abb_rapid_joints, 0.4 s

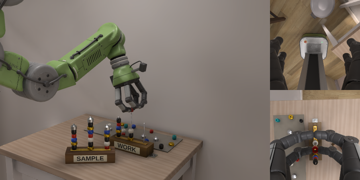R joints 48 -23 72 67 96 144 -75, 261 -558 963, -28 -31 -91, -75 66 0, 0, tips 18 -8 130, 18 5 130, -18 13 131, -18 -13 131. L joints -29 -12 87 38 119 148 -122, 459 -10 987, 0 0 -100, 0 -100 0, 126, tips 18 74 147, 18 -74 147, -18 -74 147, -18 74 147. Torso joints 741. Base. Camera -658 -377 1253, 96 -18 -23, -18 -98 3
T_ROB_R: MoveAbsJ [48.3,-22.5,71.5,67.3,96.4,144.0,-74.8], vmax, fine, tool0;
T_ROB_R: g_MoveTo 0.0;
T_ROB_R: Set_thumb [18.4,-8.0,130.4];
T_ROB_R: Set_index [18.4,4.9,130.3];
T_ROB_R: Set_middle [-18.4,12.8,130.8];
T_ROB_R: Set_ring [-18.4,-12.9,130.5];
T_ROB_L: MoveAbsJ [-28.7,-12.4,87.2,38.1,119.5,148.4,-121.9], vmax, fine, tool0;
T_ROB_L: g_MoveTo 126.1;
T_ROB_L: Set_thumb [18.4,74.0,146.6];
T_ROB_L: Set_index [18.4,-74.1,146.5];
T_ROB_L: Set_middle [-18.4,-74.1,146.5];
T_ROB_L: Set_ring [-18.4,74.1,146.5];
Set_torso [741.2];
Set_base [0.0,0.0,0.0];

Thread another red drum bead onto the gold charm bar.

T_ROB_R: MoveAbsJ [48.3,-22.0,68.2,68.8,98.5,141.5,-72.3], vmax, fine, tool0;
T_ROB_R: Set_thumb [18.4,-6.6,129.5];
T_ROB_R: Set_index [18.4,2.4,128.8];
T_ROB_R: Set_middle [-18.4,8.8,128.8];
T_ROB_R: Set_ring [-18.4,-8.9,128.8];
Set_base [0.1,-0.1,0.0];
